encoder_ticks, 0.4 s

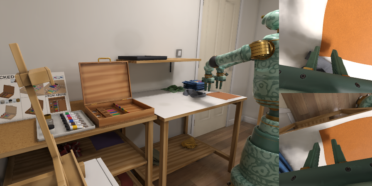R joints 92 14 -114 61 120 -78 -23, 573 -118 49, -1 0 -100, -100 -2 1, 29. L joints 82 6 -95 52 109 -92 -13, 569 56 44, -2 0 -100, -100 -2 2, 29. Torso joints 333. Base. Camera -529 1419 397, 85 -47 -23, -49 -87 0
3091,2205,755,2740,3418,1160,1789,29,2977,2113,972,2645,3292,1005,1895,29,333,0,0,2048

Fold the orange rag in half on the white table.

3051,2176,766,2663,3432,1147,1748,29,2948,2076,983,2552,3292,1011,1837,29,333,0,0,2048
